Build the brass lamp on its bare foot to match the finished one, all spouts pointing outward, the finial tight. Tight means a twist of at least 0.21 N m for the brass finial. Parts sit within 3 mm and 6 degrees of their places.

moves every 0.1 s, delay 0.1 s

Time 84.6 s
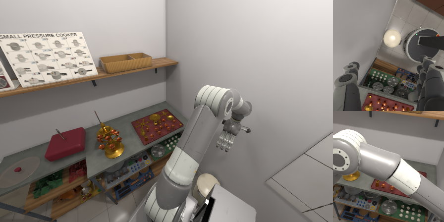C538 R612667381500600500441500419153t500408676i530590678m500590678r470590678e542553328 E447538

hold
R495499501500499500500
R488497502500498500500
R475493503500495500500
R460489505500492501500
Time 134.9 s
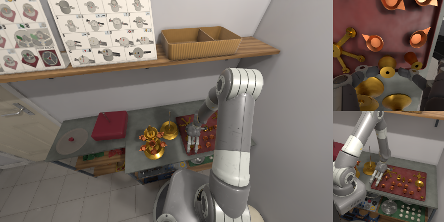C551 R549714353486599496505497400046t500464658i530625657m500533660r470624657e557554318 E518550

hold
Rt500504500m500495500
hold
Rm500495500
Rt500506500m500495500
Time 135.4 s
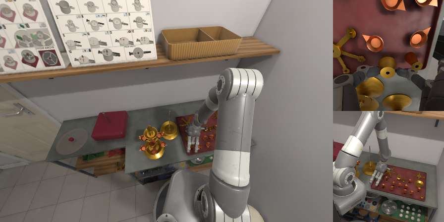C551 R549714353486599496505497400039t500467658i530625657m500529660r470624657e557554318 E518550

Rm500495500
Rm500495500
Rt500498500m500495500
Rt500500499i500499501m500498499r500500501
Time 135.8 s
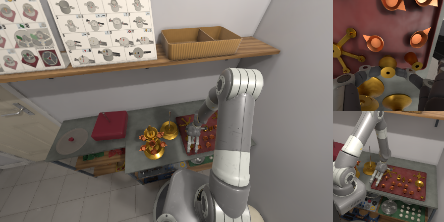C551 R549714354486599496505497400031t500470658i530625657m500524661r470624657e557554318 E518550

Rt500503498i500494505m500494497r500496504
Rt500507497i500493506m500491495r500493506
Rt500507497i500492506m500490495r500493506
Rt500508497i500492506m500489495r500492506
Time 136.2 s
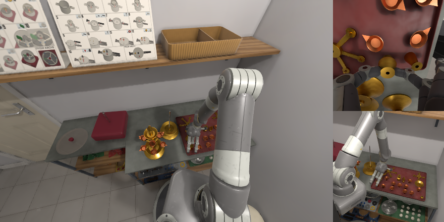C551 R549714353486599496505497400029t500471657i530618662m500523659r470619662e557554318 E518550

R500497500i500492506m500489496r500492506
R500493500i500492505r500492506
R500486500i500492505r500492505
R500479500i500492505r500492505
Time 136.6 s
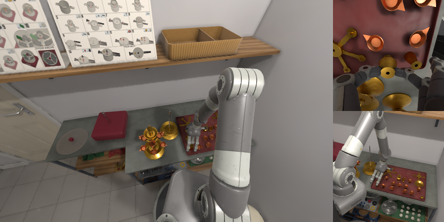C551 R549711353486599496505497400028t500471657i530608669m500523660r470610669e556552316 E518550

R497469499500499500500i500492505r500492505
R493458497500498501500i500492505r500492504e494474471
R488449495500498501500i500492504e493470463
R483443493499497502500
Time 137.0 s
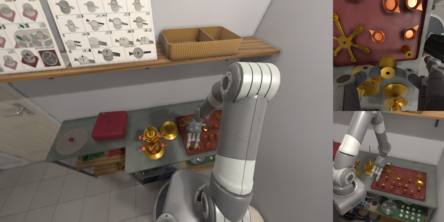C551 R546694352485599496507497400028t500471657i530599675m500523660r470599674e553541303 E518550

R477440492499496502500r500495502
R473440492499495502500
R470441493499495502500
R469442496499495502500
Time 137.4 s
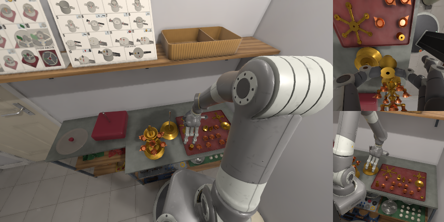C551 R535668349482598495513497401028t500471657i530596676m500523660r470595676e549530283 E518550

R467444501499496501500
R465445506499496500500
R464449516499497500500
R465455528500498499500
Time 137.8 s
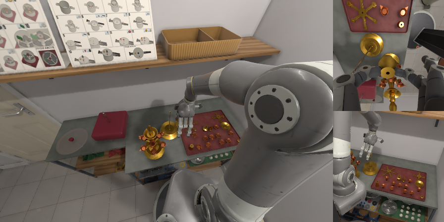C551 R520644352483598494519497402028t500471657i530596676m500523660r470595676e546526272 E518550

R470466539500499498500
R477480546500500498500
R486491544500501498500
R494498533
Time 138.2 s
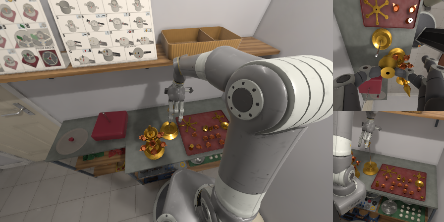C551 R510634369487599493519496402028t500471657i530596676m500523660r470595676e542531284 E518550

R498503519501501500500
R499506507
R500505501
R500502500
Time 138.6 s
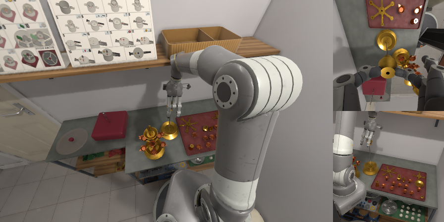C551 R509636375487599493518496402028t500471657i530596676m500523660r470595676e541533289 E518550

hold
hold
hold
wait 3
R500504500
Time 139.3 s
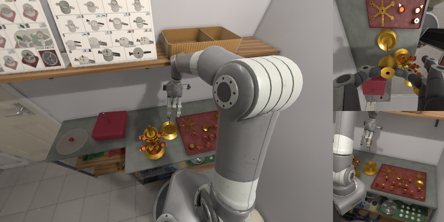C551 R509636375486599494518496402028t500471657i530596676m500523660r470595676e541533289 E518550

R500508500501500500500
R500511500
R500511500
R500514500
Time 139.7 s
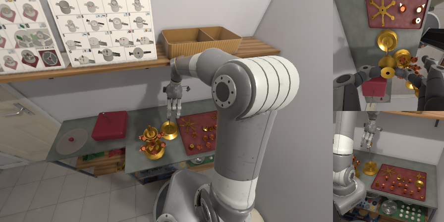C551 R509641375487599495518497402028t500471657i530596676m500523660r470595676e540534291 E518550

R500519500
R501525500
R501529500500500501500e503507512
R500531500500500505500
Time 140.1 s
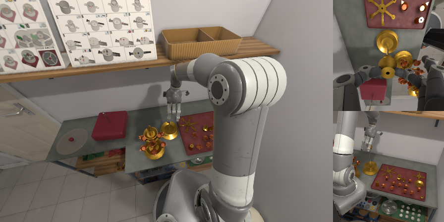C551 R509652375486599494518497402028t500471657i530596676m500523660r470595676e540536295 E518550

R501532499499500511500
R501531499497500518500
R501531500496500523500
R501531500496500524500
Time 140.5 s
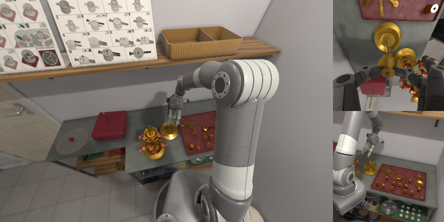C551 R508666375463593490519497402029t500471658i530596676m500523660r470595676e549542305 E518550

R501533500497500521500
R501534500499500512500
R501535500
R500534499e508519518
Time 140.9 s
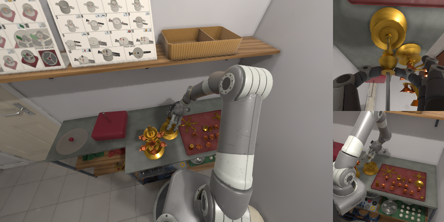C551 R508682375447584487520498402029t500471658i530596676m500523661r470595676e558553316 E518550

R500533500500501500500
R501531500t500507498i500499500m500488494
R501527499
R501519500
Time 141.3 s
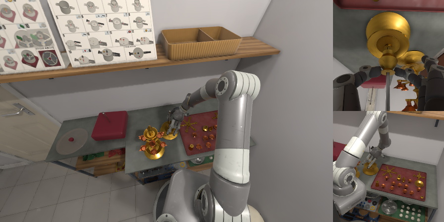C551 R508696375447584487519498402029t500471658i530595676m500523661r470595676e560561323 E518550

R501512500
hold
R501501500
hold
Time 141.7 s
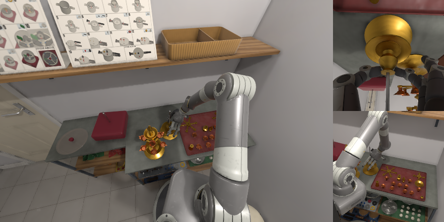C551 R508699375447584488519498402029t500471658i530595676m500523660r470595676e560563325 E518550

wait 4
R500501500t500504499m500493497
R500500500t500501500m500499500
Rt500498500m500501500
R500499500t500497500m500503500
R500498500t500495500m500504499
R501496500t500492500i500509496m500509499r500509496
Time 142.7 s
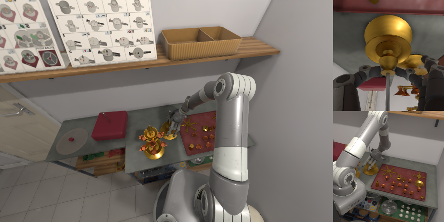C551 R508699375447584488519498402034t500469658i530595676m500526661r470595676e560563324 E518550

R501492500t500493501i500519490m500511501r500517491
R501488499500499500500t500496502i500520488m500507502r500517490
R503486500500494500500i500516489r500516489
R506486501500486499500i500512490r500514489
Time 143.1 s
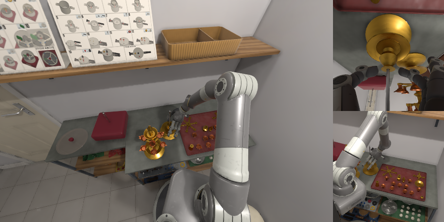C551 R508695375447584487521498402050t500462659i530613666m500536662r470611668e560560323 E518550

R514484504501474497500i500509493r500511492
R521482507502463494500r500507495
R528484510504455492500i500503498e489512510
R534488512506449491500e489512510
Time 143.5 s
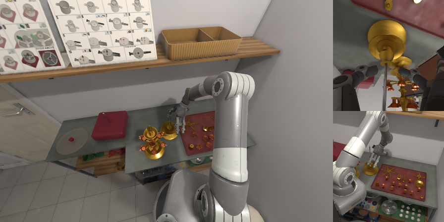C551 R516687377462587470561499420050t500462660i530624657m500536662r470625657e556563325 E518550

R539496515509447491500r500500499
R541504517513448492500
R543514519516449495500r500503497
R546522520518449497500r500503497
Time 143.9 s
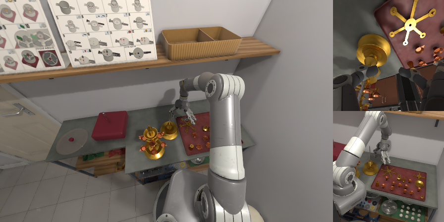C551 R534687384499595470599497486050t500462660i530625657m500536662r470620661e553564326 E518550

R547531520519449501500r500503497
R542537519518452504500r500503497e535502496
R529542513513464504500r500503497e533512503
R516543506508477503500r500503497
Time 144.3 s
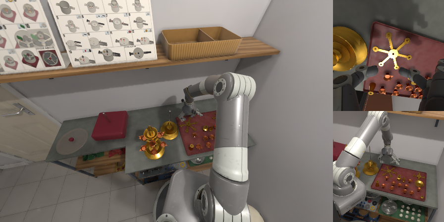C551 R553701393507600499584495555050t500462660i530625657m500536662r470619662e565565325 E518550

R505534502504488501500
R500522500r500506495
R500510500r500507494
Rr500505496
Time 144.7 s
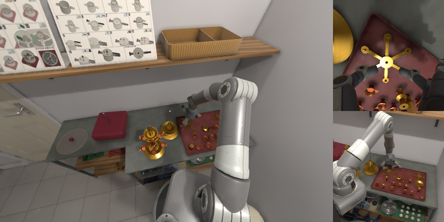C551 R555714394505600504574493567050t500462660i530625657m500536662r470620661e567571328 E518550

R500500500r500503497
hold
hold
hold
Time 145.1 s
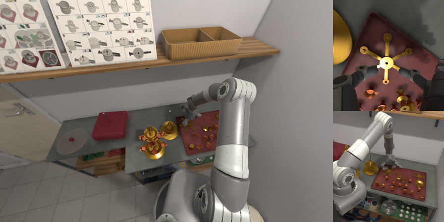C551 R555715394505600504574493567050t500462660i530625657m500536662r470624657e567571328 E518550

hold
R499509499
R499517499
R499521500
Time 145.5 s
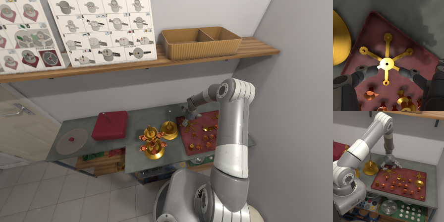C551 R555718394505600504574493567050t500462660i530625657m500536662r470625657e567573330 E518550

R499518500
R500511499
hold
hold
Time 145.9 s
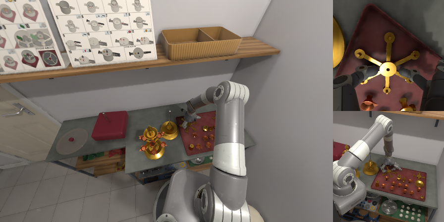C551 R555724394505600504574493567050t500462660i530625657m500536662r470625657e566577332 E518550

hold
Rt500504498m500496498
Rt500505498m500495498
Rt500504498
Rm500495499
Rt500497501m500495500
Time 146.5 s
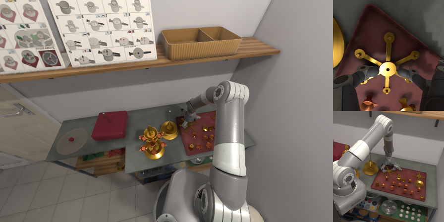C551 R555724394505600504574493567042t500466658i530625657m500531660r470625657e566576332 E518550

Rt500496501m500495500
Rm500495500
Rm500495500
Rm500499500
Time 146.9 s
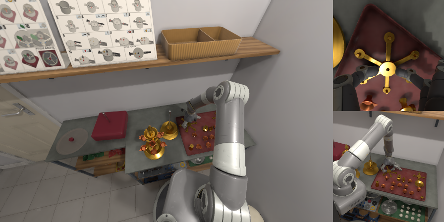C551 R555723394505600505574493567040t500463659i530625657m500525661r470625657e566576332 E518550

Rt500504499i500499501m500495498r500498502
Rt500509497i500496504m500488494r500493506
Rt500513495i500492506m500480490r500493506
Rt500513495i500491507m500481489r500492506
Rt500515494i500492506m500477489r500492506
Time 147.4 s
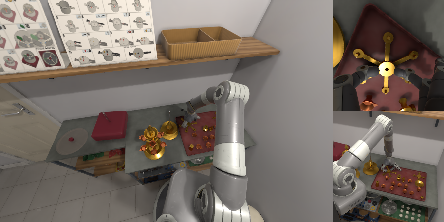C551 R555723394505600504574493567035t500466658i530617663m500523660r470618663e566577332 E518550

Ri500492506r500492506
Rt500515494i500492505m500477488r500492505
Ri500492505r500492505
Ri500492505r500492505
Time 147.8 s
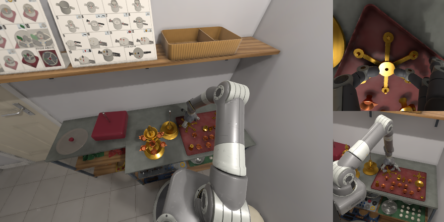C551 R555723394505600504574493567034t500466658i530607670m500523660r470607670e566576332 E518550

Ri500492505r500492505
R500500500i500493504r500492504
R500496500
R500491500
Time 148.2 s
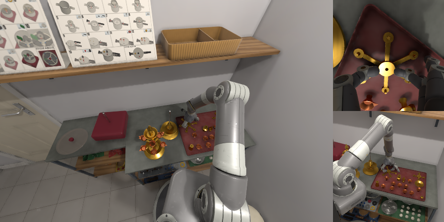C551 R555723393505600504574493567034t500466659i530599675m500523661r470598675e566576331 E518550

R500481500i500498501m500477487r500497501
R500471498
R499458493501502501500
R498448487e506462472
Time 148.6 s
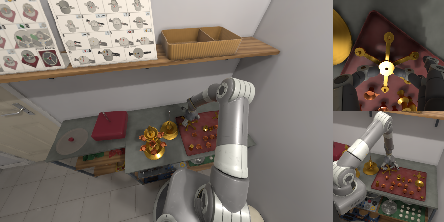C551 R555711392505600505575493566034t500466659i530598675m500523660r470595676e567567326 E518550

R497440481501501501500
R495436478
R490434477500498501500
R487435477499495501500
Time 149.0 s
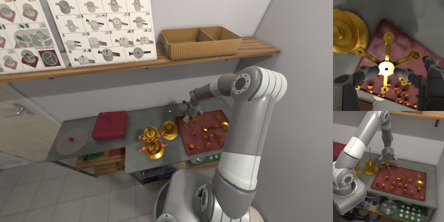C551 R552684384504600508575492566034t500466659i530598676m500522660r470595676e567547308 E518550

R484436477499492500500
R480437478498490500500
R473439480498486499500
R467442484498483499500e488482467
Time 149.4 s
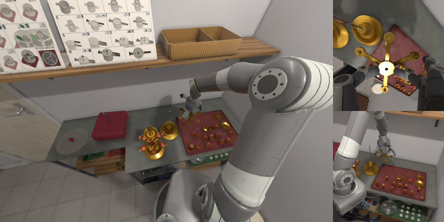C551 R543657374503600508563492577034t500466659i530598676m500522660r470595676e561533289 E518550

R458449489498480499500
R451459495498478499500
R445477504498481499500
R445494511498485499500
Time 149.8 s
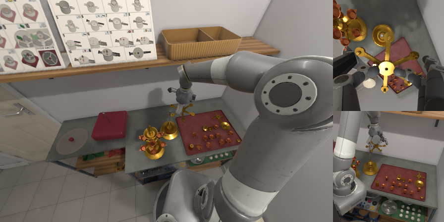C551 R523640372503600507538492592034t500466659i530598676m500522660r470595676e556531284 E518550

R457507513499491500500
R472512511500497502500
R486511505
R496509502501500501500
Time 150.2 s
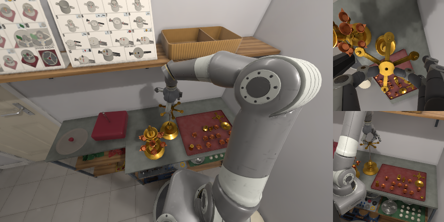C551 R509644376502600506530494595034t500466659i530598676m500522660r470595676e554535294 E518550

R500505500
hold
hold
hold
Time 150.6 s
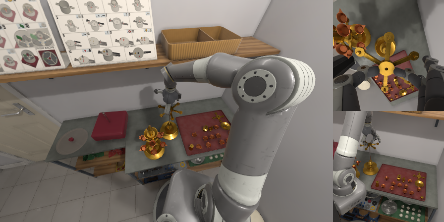C551 R509646376502600507530493595034t500466659i530598676m500522660r470595676e554535294 E518550

hold
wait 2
R500501501497499500500
R500504503494497500500
R500507503495498500500
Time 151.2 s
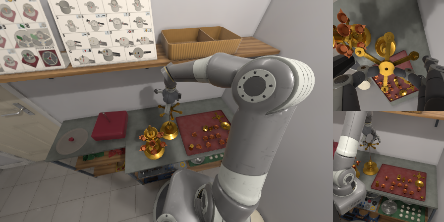C551 R509646376502600504529496596034t500466659i530598676m500522660r470595676e554537298 E518550

R500509501498499500500
R500511499
R500513500
R500517500499500498500
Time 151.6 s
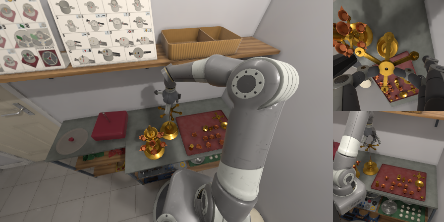C551 R509652377502600501527499596034t500466659i530598676m500522660r470595676e554540301 E518550

R500520500498500495500
R498519500497500488500
R497517500495500482500
R496517501494500477500
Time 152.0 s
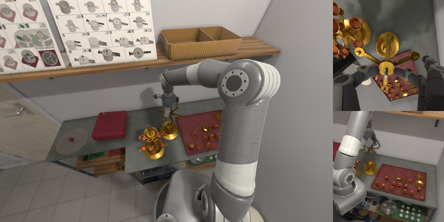C551 R509660377515599497527499596033t500466659i530598676m500522660r470595676e546546309 E518550

R497517501493500475500e456533530
R497518501493500475500
R497520501494500477500
R498524500496499483500
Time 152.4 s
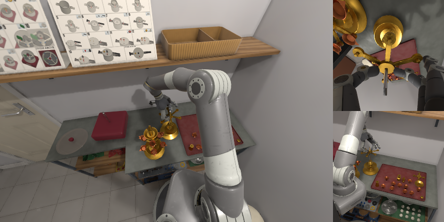C551 R508668377548587487527500596033t500466659i530598676m500522660r470595676e527561320 E518550

R499527500498499491500
R500530500500500501500
R501531499502500507500
R501530499
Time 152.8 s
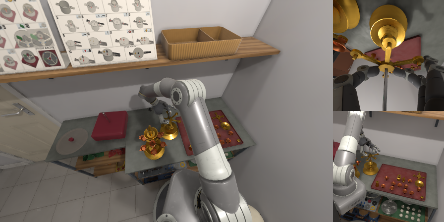C551 R508681377555582485527500596033t500466659i530598676m500522660r470595676e524569325 E518550

R500527499501500502500
R499520500e503511507
R500512500
R500504499
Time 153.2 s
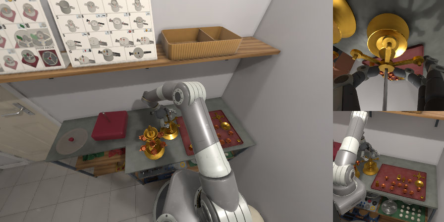C551 R508692377553584486527499596033t500466659i530598676m500522660r470595676e524574328 E518550

hold
R500501500
hold
hold
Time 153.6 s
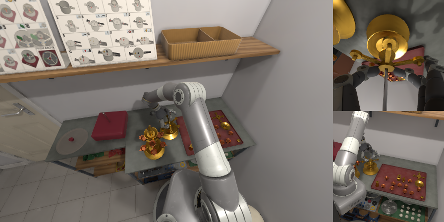C551 R508693377553584486527499596033t500466659i530598676m500522660r470595676e524574328 E518550

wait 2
Rt500508497m500488495
R500500500t500501500m500499500
Rt500499502m500501500
R500497500t500497505m500503499
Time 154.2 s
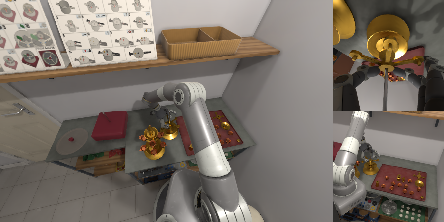C551 R508693377553584486527499596034t500466659i530598676m500523661r470595676e524574328 E518550

R500491500t500496507m500505500
R501482499t500496508i500508496m500510500r500508496
R504467497500499500500t500496503i500516491m500511502r500517491
R510454494500497500500t500500496i500516490m500508501r500517490
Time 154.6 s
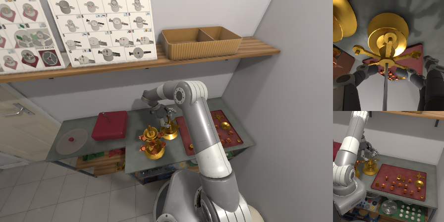C551 R509684376553584487526499597048t500461667i530605672m500531661r470603672e526568325 E518550

R524449488500492501500t500502493i500511492r500516489
R539452485500486503500t500502494i500505496r500514490
R554467488501478506500i500507495
R562484494501471508500t500500498r500506495e549457457
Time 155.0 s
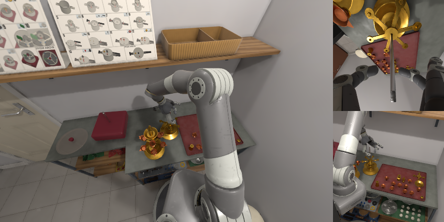C551 R525665372550587500504498600050t500463661i530614666m500535662r470622659e539547309 E518550

R561500501499470509500i500505496r500502498
R558510508498470509500i500507494r500502498
R557518512498471509500i500507494r500504496
R558523513497472509500
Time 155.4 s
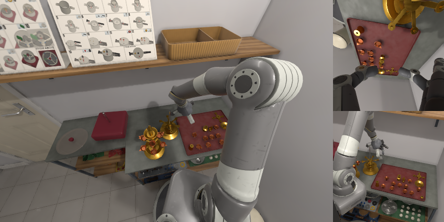C551 R551669375533593517458498591050t500462659i530622659m500536662r470622659e558538297 E518550

R560528512497474508500e537506500
R562533510497476506500
R559538507498479504500
R555544503500483502500
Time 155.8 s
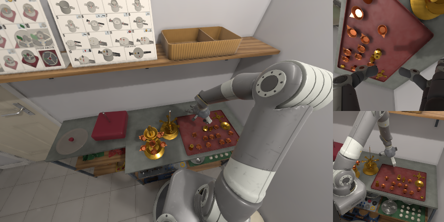C551 R576683379517596522428497570050t500462660i530625657m500536662r470622660e576543299 E518550

R544548499500488501500
R527550498501493500500
R514543499
R505530500
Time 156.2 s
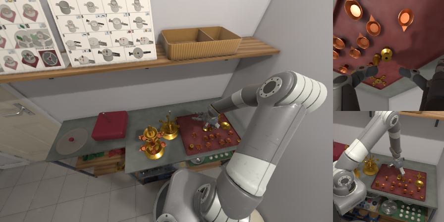C551 R590704378513596524420496560050t500462660i530625657m500536662r470622660e584554309 E518550

R501516500500500500500
R500507500
hold
R499500500
